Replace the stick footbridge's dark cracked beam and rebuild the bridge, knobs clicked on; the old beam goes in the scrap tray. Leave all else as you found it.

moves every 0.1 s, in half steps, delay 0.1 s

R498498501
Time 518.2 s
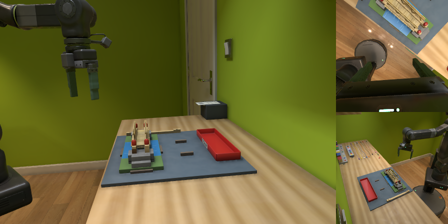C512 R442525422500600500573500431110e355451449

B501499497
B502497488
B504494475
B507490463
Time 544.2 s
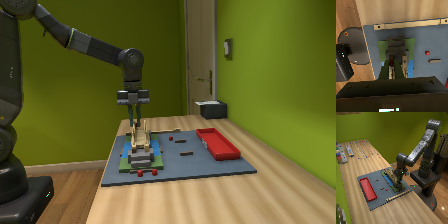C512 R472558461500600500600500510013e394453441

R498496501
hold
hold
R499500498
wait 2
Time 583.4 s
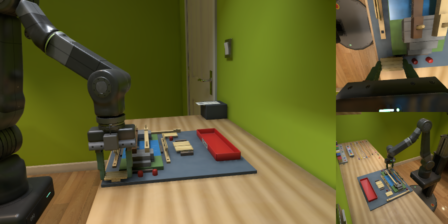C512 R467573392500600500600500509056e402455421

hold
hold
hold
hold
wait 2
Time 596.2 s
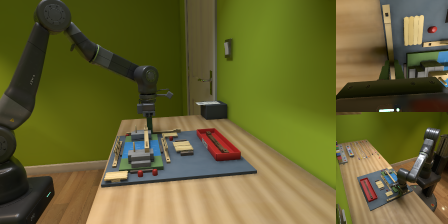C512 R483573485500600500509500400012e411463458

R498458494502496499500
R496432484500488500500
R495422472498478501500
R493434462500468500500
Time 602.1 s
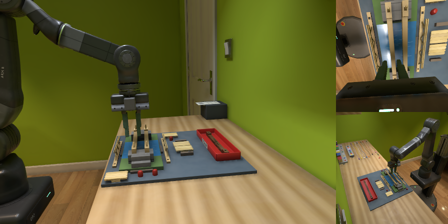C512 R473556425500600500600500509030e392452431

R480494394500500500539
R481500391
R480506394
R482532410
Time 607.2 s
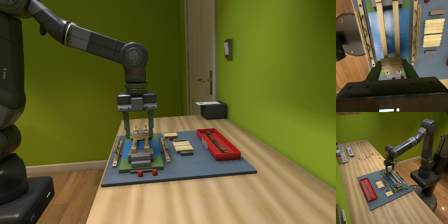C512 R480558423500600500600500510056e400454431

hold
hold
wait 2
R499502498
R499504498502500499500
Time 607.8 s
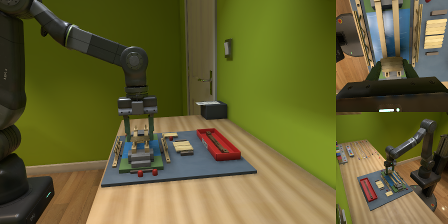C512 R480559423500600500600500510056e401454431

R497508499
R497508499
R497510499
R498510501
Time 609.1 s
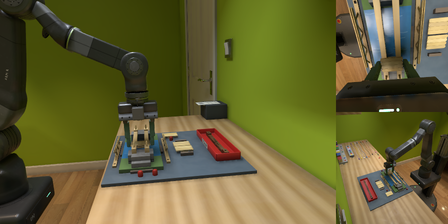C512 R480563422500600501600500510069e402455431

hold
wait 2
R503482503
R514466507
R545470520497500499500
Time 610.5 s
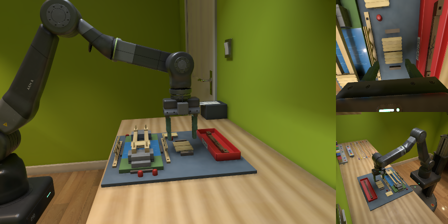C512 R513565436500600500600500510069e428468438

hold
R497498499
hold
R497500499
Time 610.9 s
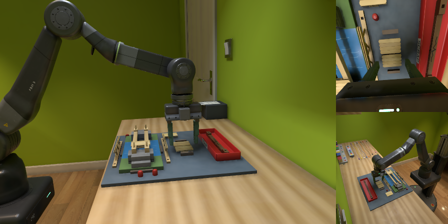C512 R513568436500600500600500510069e429469438

R497506499
R498514501
R498520501
R498520501
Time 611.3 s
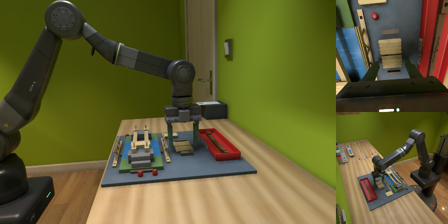C512 R513570436500600500600500510069e430470438

R497514499
R497508499
hold
R500500500
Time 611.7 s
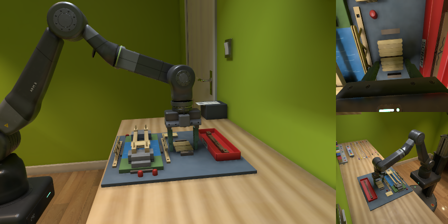C512 R513573436500600500600500510069e431471439

R500500500500500500460
R498498501500500500460
R498498501500500500460
hold
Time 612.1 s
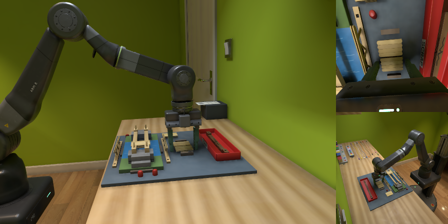C512 R513573436500600500600500510056e431471439

R497498499500500500460
R497498499500500500490
R500498500500500500490
R500500500500500500490
hold
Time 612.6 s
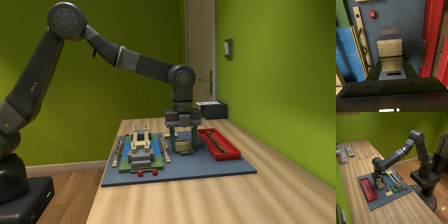C512 R513573436500600500600500510056e431471439

hold
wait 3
R497480499
R493458499
R475436497
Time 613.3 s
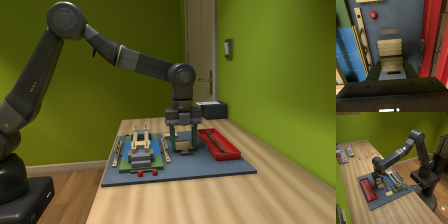C512 R513569436500600500600500510056e430470438

R451426497
R422446494
R398476490
R390492490
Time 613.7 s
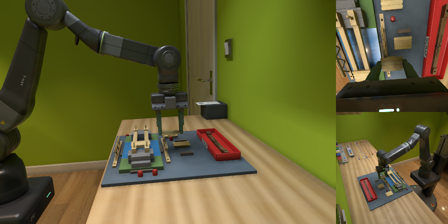C512 R497558434501600500600499510056e413460436

R394498490
R421504492
R450508495
R476506499
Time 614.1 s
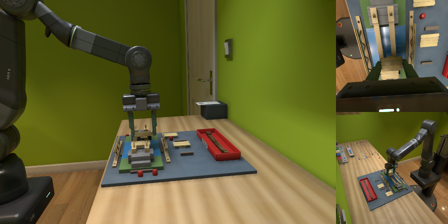C512 R480559433500600500600500510056e400454434

hold
hold
hold
hold
R499500498
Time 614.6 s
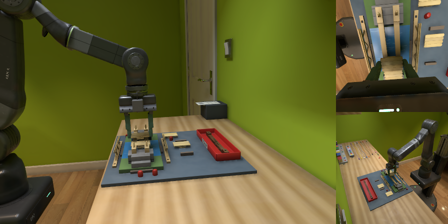C512 R479559433500600500600500510056e399454434

R499504498499502498500
R499506498
R500508500
R500510500
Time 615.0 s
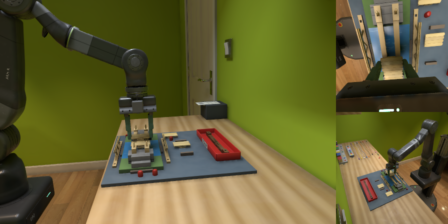C512 R479561432501600500600499509056e400454434

R498510501
hold
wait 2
R499500498
R498502496500498500513
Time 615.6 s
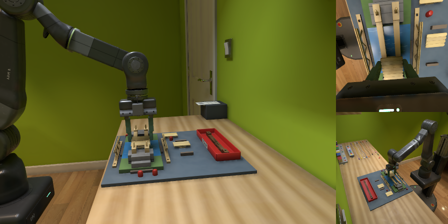C512 R479562432501600500600499509056e401454434

hold
hold
hold
hold
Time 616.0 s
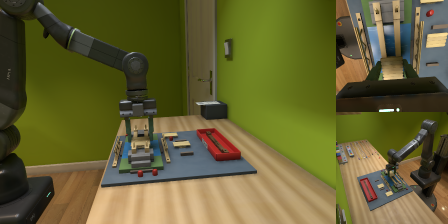C512 R479563432501600500600499510059e401454434

hold
hold
hold
R502484504
R509470516
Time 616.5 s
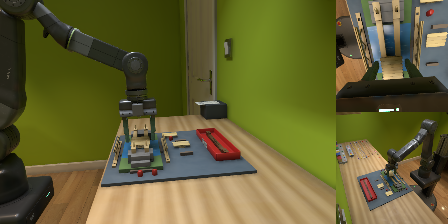C512 R480561432500600500600500510069e400454434

R526472548
R541482578
R549494592
R552500595
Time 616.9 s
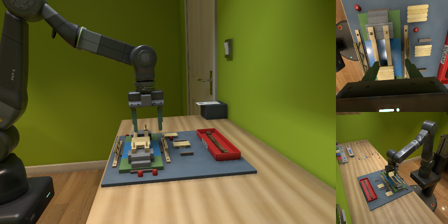C512 R488557447501600499600500510069e405456440

R552504595
R552508593503500501500
R548522589
R541536578
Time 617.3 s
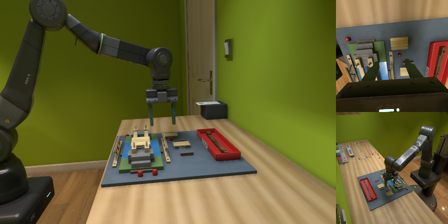C512 R499560468500600500600501510069e417464450

R524540546
R505538513
R497522497
R497506497
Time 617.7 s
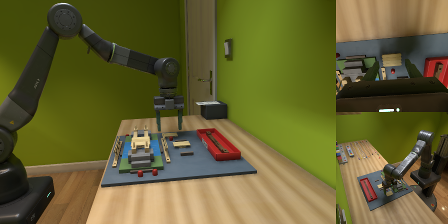C512 R502568474500600500600500510069e422468454

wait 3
R499498498
hold
R498498496
hold
R499498498
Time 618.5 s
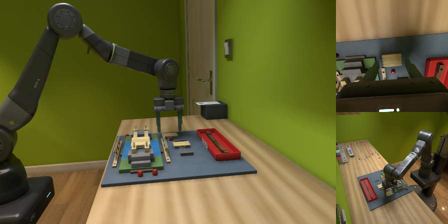C512 R503568473500600500600500510069e422468454

hold
hold
R498506501
R498516501
R498520501
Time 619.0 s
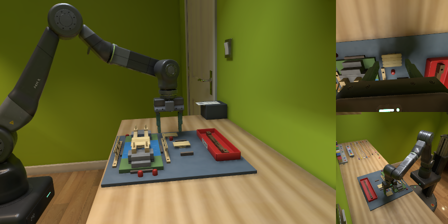C512 R503570474500600500600500510069e423468454

R499518498
R499514498
R497510499
hold
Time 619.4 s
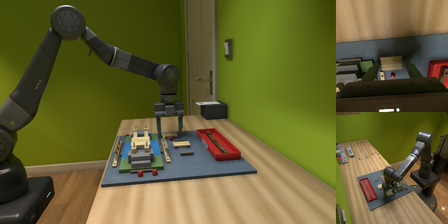C512 R503573474500600500600500510069e424469455

hold
R499498498500502500460
R499498498500502500460
R499498498500500500460
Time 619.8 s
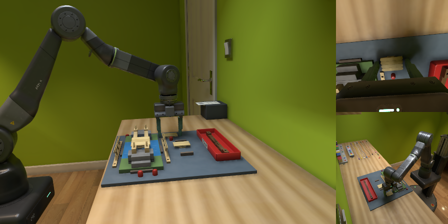C512 R503573474500600500600500509069e424469455

hold
R497498499500500500490
R497498499500500500490
R498498501499500498490
hold
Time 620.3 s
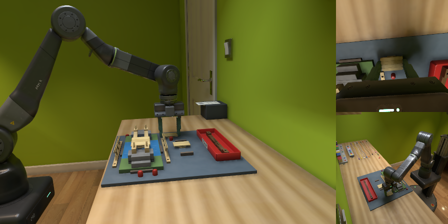C512 R503573474500600500600500509056e424469455

hold
hold
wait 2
R499484498
R497464497
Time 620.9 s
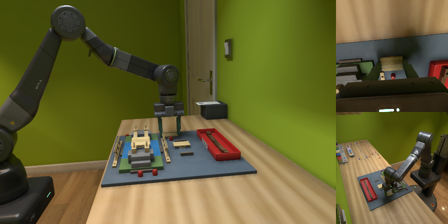C512 R503572474500600500600500509056e423469455

R493436494
R486416488
R465422469
R443444450
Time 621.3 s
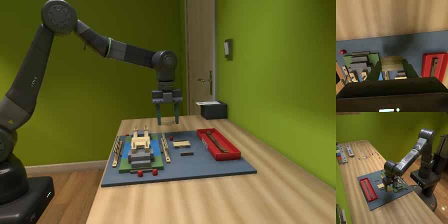C512 R501558472501600500600499509056e418465452

R427470439
R423490434
R424506436
R431516442
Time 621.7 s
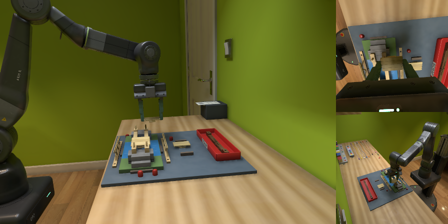C512 R483554457501600500600499509056e401455442

R456524462
R483528485
R497520497
hold
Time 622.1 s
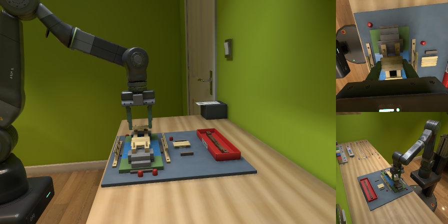C512 R477559452500600500600500509056e398454440

hold
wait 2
R497502499
R497506499
R499508498
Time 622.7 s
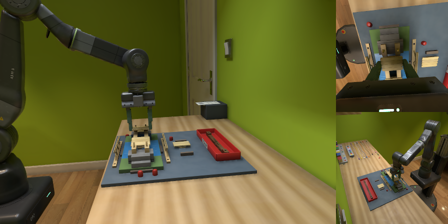C512 R477559452500600500600500509056e398454440

R499508498
R497510499
R498510501
hold
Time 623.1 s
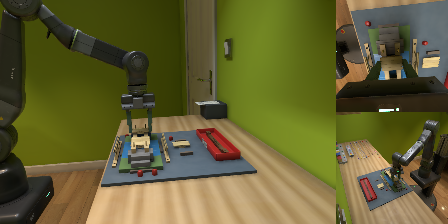C512 R477562452500600500600500509056e399454440

hold
R497500499
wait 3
R498500501501500502500
R499500503501500502513
